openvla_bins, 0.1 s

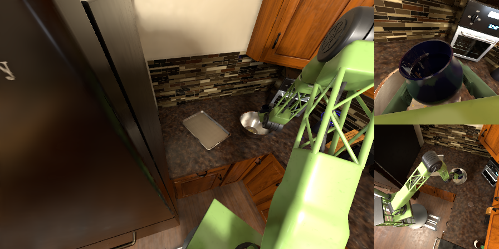R 589 -94 938, 36 -36 86, 89 -15 -44, 81. Base. Camera 865, 0 -67 -74

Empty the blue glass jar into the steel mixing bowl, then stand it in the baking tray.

122 130 124 135 118 150 176 128 128 128
